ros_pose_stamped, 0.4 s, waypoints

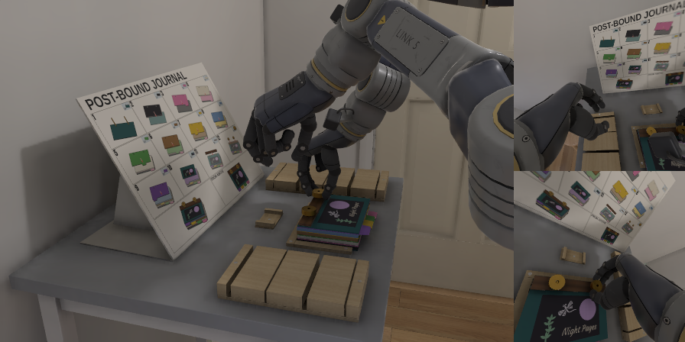R 445 -44 56, -1 0 -100, 91 -42 0, 17, tips 17 30 124, 23 63 125, 6 62 125, -10 43 55, -22 42 51. L 461 157 192, 9 -33 -94, -96 -30 1, 26, tips 15 -26 124, 24 -67 125, 6 -68 125, -10 -40 66, -21 -39 59. Base. Camera 280 813 414, 30 -89 -34, -95 -31 -3
right_pose: {position: {x: 0.4446, y: -0.0440, z: 0.0560}, orientation: {x: -0.843, y: -0.537, z: 0.003, w: 0.000}}
right_gripper: {position: 0.0175}
right_thumb: {thumb_x: 0.0167, thumb_y: 0.0299, thumb_z: 0.1240}
right_index: {index_x: 0.0231, index_y: 0.0626, index_z: 0.1255}
right_middle: {middle_x: 0.0057, middle_y: 0.0620, middle_z: 0.1248}
right_ring: {ring_x: -0.0102, ring_y: 0.0427, ring_z: 0.0554}
right_little: {little_x: -0.0221, little_y: 0.0422, little_z: 0.0505}
left_pose: {position: {x: 0.4615, y: 0.1574, z: 0.1919}, orientation: {x: 0.793, y: -0.584, z: 0.137, w: 0.107}}
left_gripper: {position: 0.0265}
left_thumb: {thumb_x: 0.0151, thumb_y: -0.0260, thumb_z: 0.1241}
left_index: {index_x: 0.0236, index_y: -0.0673, index_z: 0.1254}
left_middle: {middle_x: 0.0063, middle_y: -0.0676, middle_z: 0.1251}
left_ring: {ring_x: -0.0099, ring_y: -0.0402, ring_z: 0.0659}
left_little: {little_x: -0.0214, little_y: -0.0390, little_z: 0.0594}
base: {forward: 0.0000, left: 0.0000, turn_left: 0.000}

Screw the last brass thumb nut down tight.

right_pose: {position: {x: 0.4448, y: -0.0441, z: 0.0557}, orientation: {x: -0.762, y: -0.648, z: 0.002, w: -0.002}}
right_gripper: {position: 0.0225}
right_thumb: {thumb_x: 0.0165, thumb_y: 0.0269, thumb_z: 0.1243}
right_index: {index_x: 0.0234, index_y: 0.0659, index_z: 0.1257}
right_middle: {middle_x: 0.0057, middle_y: 0.0653, middle_z: 0.1250}
right_ring: {ring_x: -0.0105, ring_y: 0.0421, ring_z: 0.0558}
right_little: {little_x: -0.0217, little_y: 0.0422, little_z: 0.0505}
left_pose: {position: {x: 0.4616, y: 0.1579, z: 0.1917}, orientation: {x: 0.793, y: -0.584, z: 0.137, w: 0.107}}
left_gripper: {position: 0.0264}
left_thumb: {thumb_x: 0.0153, thumb_y: -0.0264, thumb_z: 0.1242}
left_index: {index_x: 0.0236, index_y: -0.0676, index_z: 0.1254}
left_ring: {ring_x: -0.0099, ring_y: -0.0403, ring_z: 0.0657}
left_little: {little_x: -0.0209, little_y: -0.0389, little_z: 0.0586}
